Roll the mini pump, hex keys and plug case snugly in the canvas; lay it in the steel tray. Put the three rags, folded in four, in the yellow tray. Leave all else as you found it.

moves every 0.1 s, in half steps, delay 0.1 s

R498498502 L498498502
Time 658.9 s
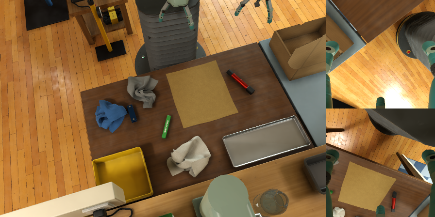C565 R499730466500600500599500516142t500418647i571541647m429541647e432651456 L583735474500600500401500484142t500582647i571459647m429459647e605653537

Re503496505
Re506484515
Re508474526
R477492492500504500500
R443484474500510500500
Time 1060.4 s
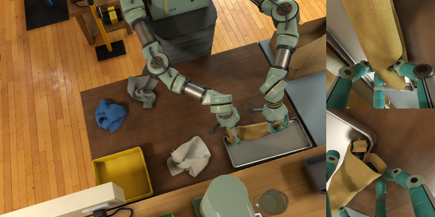C565 R552781356531595501477507597056t500419646i511507647m488507647e478725400 L596776349524591466471540587017t500524648i510492647m490491647e597702436

R494490497503496494500 L500498488
L502500490
R498492500502498498500 L501504492
R498494500 L501506494
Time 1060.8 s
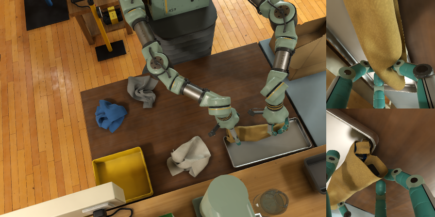C565 R552780355533594503476506597056t500419646i511507647m488507647e478725400 L596776347524591466471540587017t500524648i511492647m491491647e595704435

R498494500 L501506494
R498494500 L501506494
R496492499 L501506494
L499506494
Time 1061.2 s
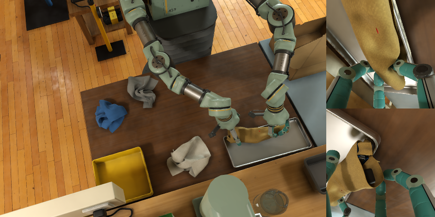C565 R552780354533594504476505597056t500419646i511507647m488507647e480724400 L597778346524591466471540587017t500524648i510492647m490491647e594706434

R496492501 L501508494
R498494502 L499508494
R498494500 L501510496
L498508498
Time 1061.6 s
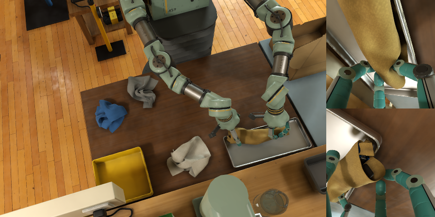C565 R552779354533594503476505597056t500419646i511507647m488507647e481724401 L597779344524591466471540587017t500524648i510492647m490491647e592708433

R498494500 L498510500
L498510500
R498494502 L498510500
hold
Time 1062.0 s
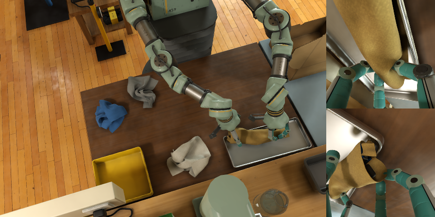C565 R553779353533594504475505597056t500419646i511507647m488507647e483723401 L597781343524591466471540587017t500524648i510492647m490491647e591710432

L500504502
hold
hold
hold
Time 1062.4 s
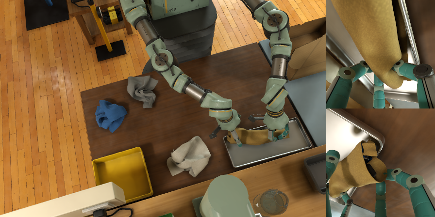C565 R553779353533594503476505597056t500419646i511507647m488507647e483723402 L597782343524591466471540587017t500523648i510491647m490491647e590711432

Lt500495499
hold
hold
hold
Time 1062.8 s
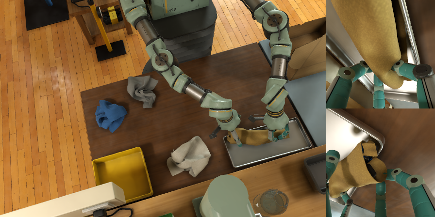C565 R553779353533594503476505597056t500419646i511507647m488507647e483723402 L597782343524591466471540587017t500522648i511491647m490490647e590711432

hold
hold
hold
Lt500497499
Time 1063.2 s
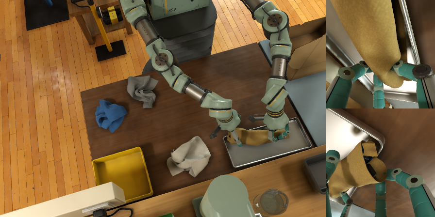C565 R553779353533594503476505597056t500419646i511507647m488507647e483723402 L597782343524591466471540587017t500522648i511490648m491490647e590711432

hold
hold
hold
hold
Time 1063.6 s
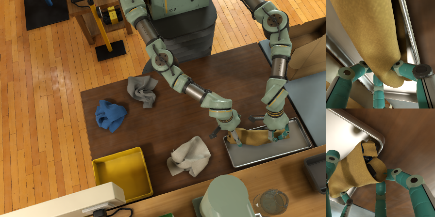C565 R553779353533594503476505597056t500419646i511507647m488507647e483723402 L597782343524591466471540587017t500522648i511490648m491490647e590711431

hold
hold
hold
hold
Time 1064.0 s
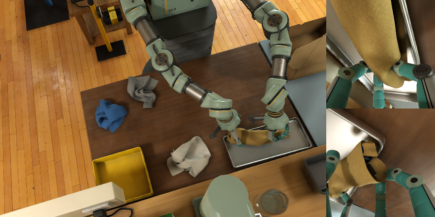C565 R553779353533594503476505597056t500419646i511507647m488507647e483723402 L597782343524591466471540587017t500522648i511490648m491490647e590711431

hold
hold
hold
hold
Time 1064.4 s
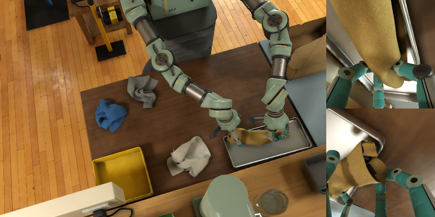C565 R553779353533594503476505597056t500419646i511507647m488507647e483723402 L597782343524591466471540587017t500522648i511490648m491490647e590711431

hold
hold
hold
hold
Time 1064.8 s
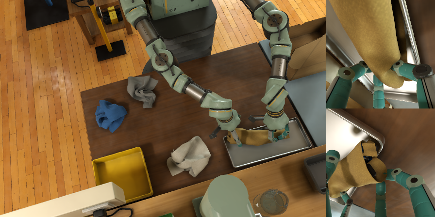C565 R553779353533594503476505597056t500419646i511507647m488507647e483723402 L597782343524591466471540587017t500522648i511490648m491490647e590711431

hold
hold
hold
hold
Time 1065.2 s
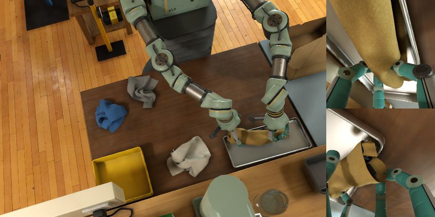C565 R553779353533594503476505597056t500419646i511507647m488507647e483723402 L597782343524591466471540587017t500522648i511490648m491490647e590711431

hold
hold
hold
Lt500496499
